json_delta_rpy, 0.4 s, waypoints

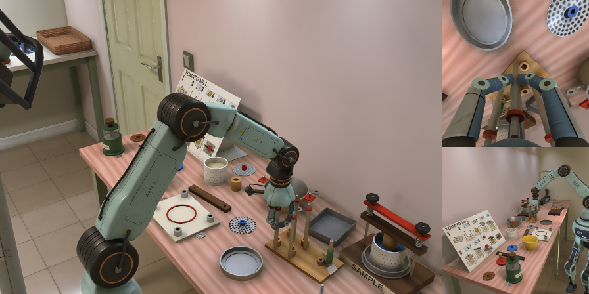R 229 -472 116, 0 0 -100, 72 -69 0, 7, tips 0 -12 145, 10 5 146, -10 6 146. Base. Camera -914 -175 1043, 87 -9 -49, -11 -99 0

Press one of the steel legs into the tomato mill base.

{"arm": {"position": {"x": 0.5, "y": 0.3, "z": 26.3}, "grip": 0.00, "thumb": {"thumb_x": 0.0, "thumb_y": 9.8, "thumb_z": -4.9}, "index": {"index_x": -13.6, "index_y": -7.5, "index_z": -7.8}, "middle": {"middle_x": 13.2, "middle_y": -7.8, "middle_z": -7.8}}, "base": {"forward": 0.1, "left": 0.1, "turn_left": 0.0}}
